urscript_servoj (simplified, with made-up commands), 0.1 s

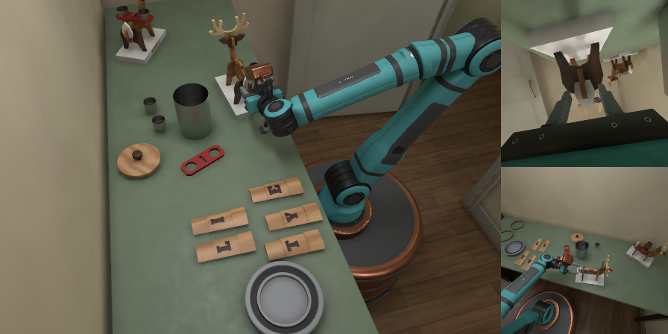R joints 6 -30 141 -80 74 108, 356 -242 112, 10 -96 -26, 99 11 -1, 50. Camera 628 664 894, -18 -60 -78, -96 29 0
servoj([0.1005, -0.5159, 2.4607, -1.3908, 1.2888, 1.8797])
rq_move(139)

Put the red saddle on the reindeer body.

servoj([0.0198, -0.5515, 2.4389, -1.3216, 1.2487, 1.7236])
